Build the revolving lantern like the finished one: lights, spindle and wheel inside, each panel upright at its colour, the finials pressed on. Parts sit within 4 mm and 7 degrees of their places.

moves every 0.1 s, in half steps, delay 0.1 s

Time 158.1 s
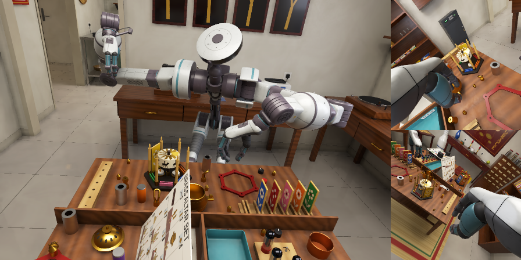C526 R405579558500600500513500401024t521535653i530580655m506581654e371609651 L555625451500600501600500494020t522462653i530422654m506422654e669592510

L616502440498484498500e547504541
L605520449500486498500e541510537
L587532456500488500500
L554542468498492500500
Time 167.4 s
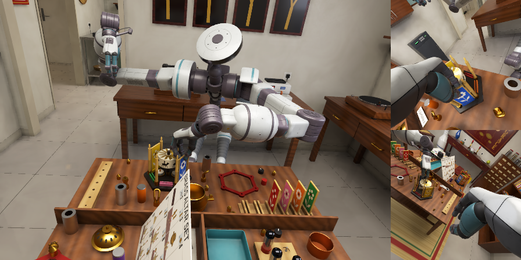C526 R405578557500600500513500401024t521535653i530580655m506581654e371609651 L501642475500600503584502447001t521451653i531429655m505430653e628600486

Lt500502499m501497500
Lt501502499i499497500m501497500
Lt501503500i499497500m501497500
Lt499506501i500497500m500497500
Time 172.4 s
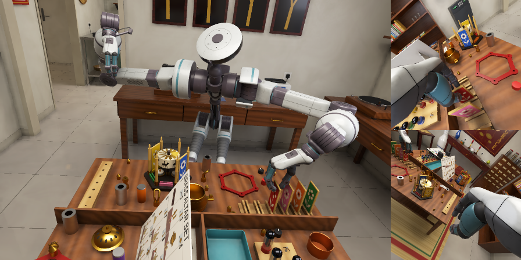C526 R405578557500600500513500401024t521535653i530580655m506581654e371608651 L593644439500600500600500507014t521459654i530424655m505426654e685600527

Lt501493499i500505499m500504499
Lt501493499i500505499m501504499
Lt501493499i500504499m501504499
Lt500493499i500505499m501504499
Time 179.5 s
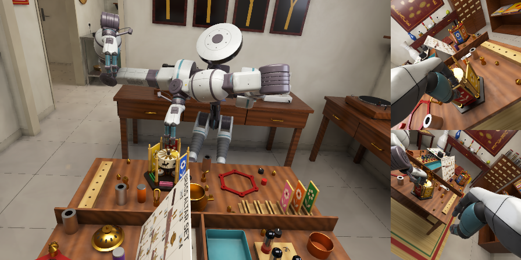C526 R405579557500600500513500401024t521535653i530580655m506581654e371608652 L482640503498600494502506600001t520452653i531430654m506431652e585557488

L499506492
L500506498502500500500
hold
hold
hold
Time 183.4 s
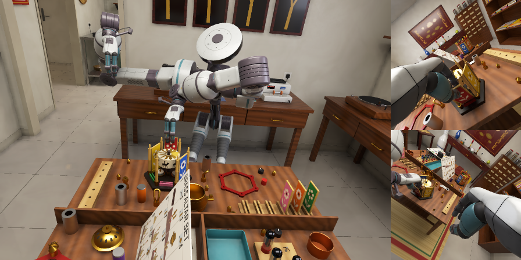C526 R405578558500600500513500401024t521535653i530580655m506581654e371608652 L482642513500594466504534594001t520452653i531430654m506431652e563552493

L499498478520500501500
L500498464528500498500e571512479
L499502458532500500500e577518479
L499508456532500500500e573526479
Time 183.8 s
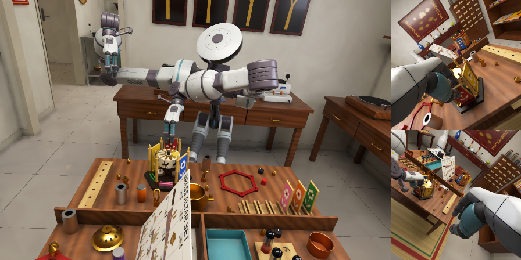C526 R405578558500600500513500401024t521535653i530580655m506581654e371608652 L482641508500598482504518598001t520452653i531430654m506431652e576554490

L499514458530500500500e565532480
L500510470524500500500
L501508482514500501500
L499504492506500500500
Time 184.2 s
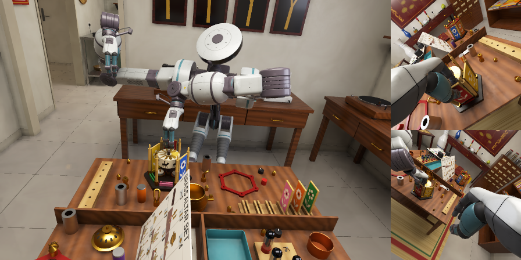C526 R405578557500600500513500401024t521535653i530580655m506581654e371608652 L482644502500600499504501600001t520452653i531430654m506431652e585559487

hold
hold
hold
hold
L500496500
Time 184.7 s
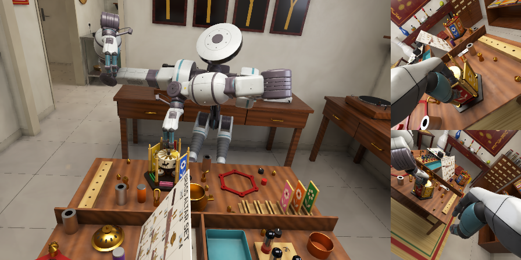C526 R405578558500600500513500401024t521535653i530580655m506581654e371608652 L482644502500600500504500600001t520452653i531430654m506431652e586559487

L500492502498500500500
L499492514488502501500
L500494526476502502500
L500500534468502500500e439468518
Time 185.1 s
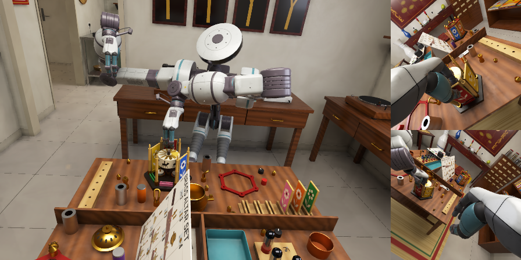C526 R405578557500600500513500401024t521535653i530580655m506581654e371608652 L482642504500600492505508600001t520452653i531430654m506431652e582557488

L500504534468500500500e431470521
L500508534468500500500e421478523
L502508532470500500500e423486523
L501504522480500499500
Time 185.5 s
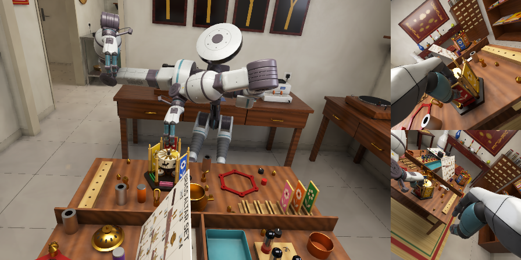C526 R405578558500600500513500401024t521535653i530580655m506581654e371608652 L482643510500595470505530595001t520452653i531430654m506431652e568552492

L501502508
hold
hold
hold
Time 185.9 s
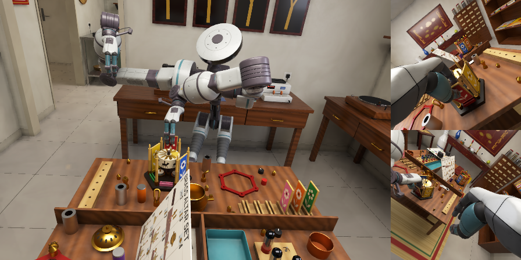C526 R405578557500600500513500401024t521535653i530580655m506581654e371608651 L482643511500594467505533594001t520452653i531430654m506431652e565552493

hold
L498508502
L498514504498498500500
L500514506
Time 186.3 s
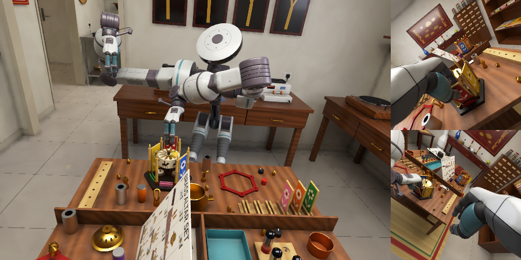C526 R405578558500600500513500401024t521535653i530580655m506581654e371608651 L482645511500594466504534594001t520452653i531430654m506431652e564553493

L501506508500500500500
L500500496510500499500
L501498482520500499500
L500498466528500500500e573508479
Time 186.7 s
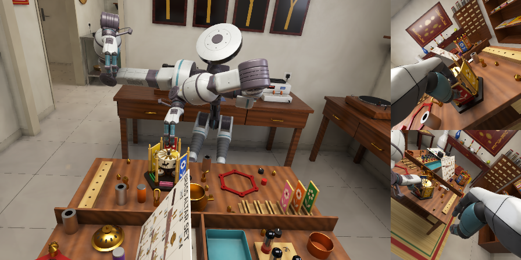C526 R405578558500600500513500401024t521535653i530580655m506581654e371608652 L481645511501596472504528596001t520452653i531430654m506431652e567555491

L501500460532500500500
L499502462532500500500
L500508466530500500500
L498510474522500501500
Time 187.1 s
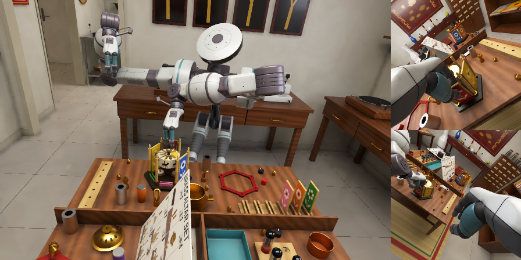C526 R405578558500600500513500401024t521535653i530580655m506581654e371608652 L482646504501600494504506600001t520452653i531430654m506431652e581559487

L499508482514500501500
Lt501489497i500505498m500502499
L499508492504500500500
hold
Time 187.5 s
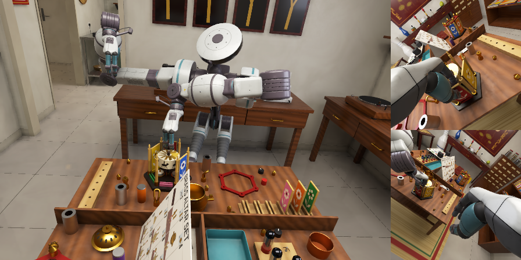C526 R405578558500600500513500401024t521535653i530580655m506581654e371608652 L482646503501600500504500600001t520454654i531431654m506433652e584561487

hold
hold
hold
hold
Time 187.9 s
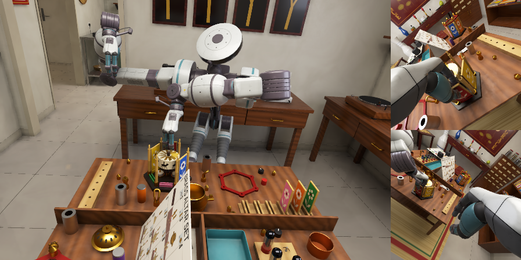C526 R405578558500600500513500401024t521535653i530580655m506581654e371608652 L482646502501600500504500600001t520453654i531431654m506433652e585561487

hold
hold
hold
hold
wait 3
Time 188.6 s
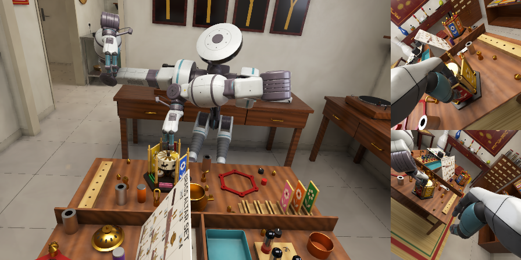C526 R405578558500600500513500401024t521535653i530580655m506581654e371608652 L482646502501600500504500600001t520453654i531431654m506432652e585561486

hold
hold
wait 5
L500496500
L500488500
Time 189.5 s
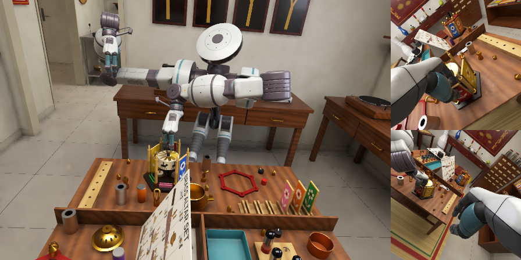C526 R405578558500600500513500401024t521535653i530580655m506581654e371608652 L482646502501600500504500600002t520453654i531430654m505432652e585561486

L500482500
L500478504498500500500e500482506
L501482518488500499500e483472509
L502490530480498497500e457468515
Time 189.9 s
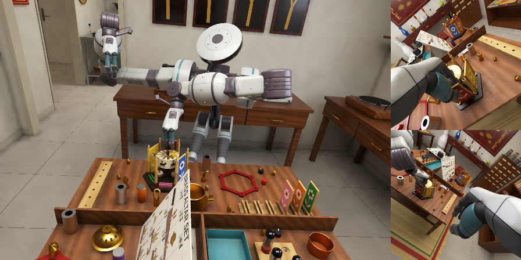C526 R405578557500600500513500401024t521535653i530580655m506581654e371608652 L482643503501600498504502600002t520453654i531430654m505431653e584558488

L502500536474498498500m500503499e439472518
L500504532472500500500e437478518
L502508530472500500500e435482518
L502506528474500500500e433486521
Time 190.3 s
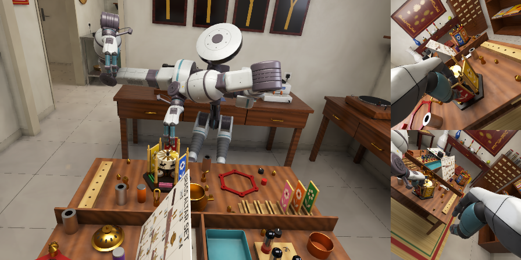C526 R405578558500600500513500401024t521535653i530580655m506581654e371608652 L482643509502598479503521598002t520452654i531430654m505431653e572553491

L501506518484500499500e455490515
Le480496507
hold
L500500500500500500500
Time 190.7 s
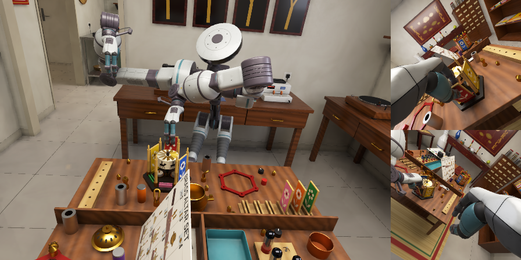C526 R405578558500600500513500401024t521535653i530580655m506581654e371608652 L482644511502596472503528596002t520452654i531430654m505431653e567551492

L500500500
hold
hold
hold
